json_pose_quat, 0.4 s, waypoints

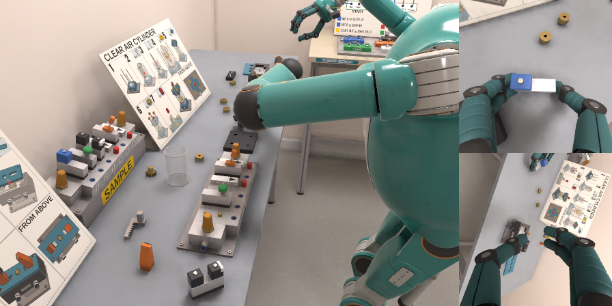R 455 -355 1074, 59 48 -65, 41 51 75, 26, tips 0 -22 145, 12 21 147, -12 21 147. L 509 -62 875, 59 -18 -79, -29 -96 0, 56, tips 0 36 145, 12 -37 146, -12 -36 146. Base. Camera 60 968 1438, 38 -76 -53, -90 -45 0
{"right": {"position": [0.455, -0.355, 1.074], "rotation": [0.203, 0.332, 0.845, 0.366], "gripper": 0.026, "thumb": [0.000, -0.022, 0.145], "index": [0.012, 0.021, 0.147], "middle": [-0.012, 0.021, 0.147]}, "left": {"position": [0.509, -0.062, 0.875], "rotation": [0.046, 0.936, -0.139, 0.321], "gripper": 0.056, "thumb": [0.000, 0.036, 0.145], "index": [0.012, -0.037, 0.146], "middle": [-0.012, -0.036, 0.146]}, "base": [0.000, 0.000, 0.000]}

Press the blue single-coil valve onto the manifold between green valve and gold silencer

{"right": {"thumb": [0.000, -0.021, 0.145], "middle": [-0.012, 0.020, 0.147]}, "left": {"position": [0.509, -0.061, 0.937], "gripper": 0.041, "thumb": [0.000, 0.009, 0.137], "index": [0.012, -0.015, 0.141], "middle": [-0.012, -0.014, 0.141]}}
